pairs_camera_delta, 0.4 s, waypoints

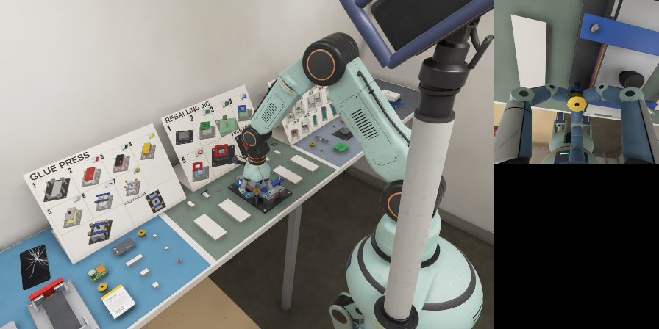R 35 107 1181, 2 81 59, 90 -27 33, 21, tips 0 -19 132, 16 9 132, -15 9 132. Base. Camera 839, -1 -80 -59

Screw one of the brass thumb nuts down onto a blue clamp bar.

position x=+0 y=-1 z=-1 rotation rx=+0.9 ry=+38.9 rz=+28.6 grip=+3 thumb thumb_x=+0 thumb_y=-2 thumb_z=+0 index index_x=+2 index_y=+1 index_z=+0 middle middle_x=-2 middle_y=+1 middle_z=+0 | base forward=+0 left=+0 turn_left=+0.0
